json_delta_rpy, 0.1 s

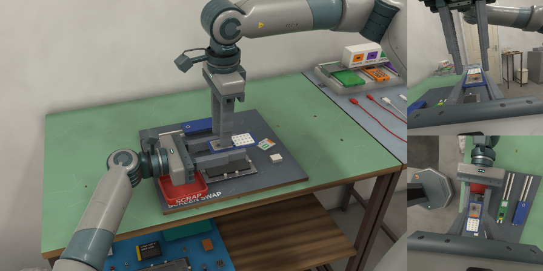R 582 -144 156, 0 0 -100, 93 -37 0, 45. L 569 -176 112, -37 -93 0, -93 37 0, 47. Base. Camera 61 319 671, 63 -50 -60, -63 -78 -1

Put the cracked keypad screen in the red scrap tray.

{"right": {"position": {"x": -0.1, "y": -0.1, "z": -3.4}}, "left": {"grip": 0.29}}
